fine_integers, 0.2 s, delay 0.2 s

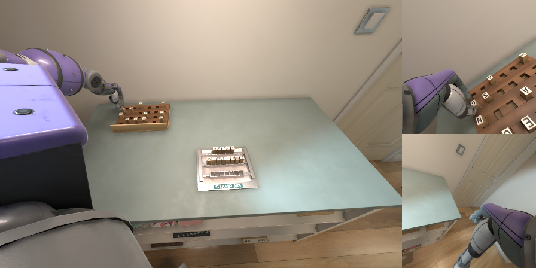R 440 -261 317, 0 0 -100, 100 0 0, 96, tips 15 -12 123, 21 106 124, 4 106 125, -13 107 122. L 289 752 68, 0 0 -100, -65 -76 0, 10, tips 15 -29 125, 15 -65 125, 7 -43 74, -10 -40 66. Base. Head 46 47. Camera 144 57 526, 47 49 -74, 72 -69 0
44048,-26097,31660,-22214,-22207,-8,9600,1496,-1204,12307,2111,10564,12424,396,10633,12532,-1254,10668,12163,28899,75185,6795,29465,-10848,-17,958,1534,-2938,12494,1519,-6464,12543,668,-4327,7369,-977,-3985,6559,0,0,0,8040,8280

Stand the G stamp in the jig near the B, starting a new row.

44052,-26094,31659,-22214,-22207,-7,9600,1492,-1200,12307,2112,10562,12425,393,10631,12533,-1256,10666,12164,29113,75250,5595,29460,-10859,-16,952,1528,-2943,12496,1470,-6415,12533,662,-4341,7337,-976,-3985,6569,-2,0,-4,8024,8279
